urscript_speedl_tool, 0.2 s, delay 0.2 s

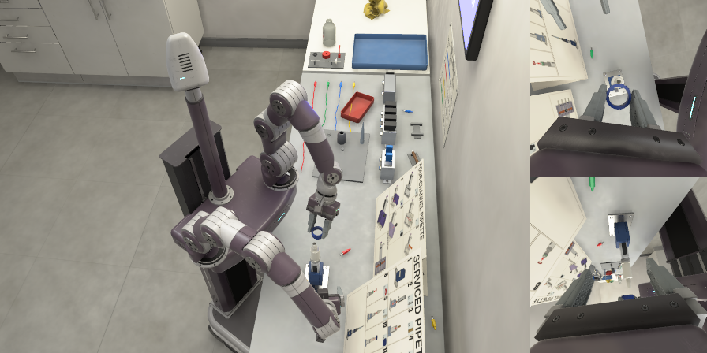R 34 1481 741, 0 66 75, -100 1 0, 94. L 34 1415 933, -22 91 -36, -85 0 53, 42. Base. Camera 1707, -8 76 64, 99 10 0

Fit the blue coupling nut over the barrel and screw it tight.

speedl(in_tool([0.002, 0.000, -0.001, 0.00, 0.00, 0.00]), a=5) # right
rq_move(0) # right
speedl(in_tool([0.000, -0.007, 0.052, -0.01, 0.02, 0.02]), a=5) # left
rq_move(168) # left
set_base([0.000, 0.000, 0.00])
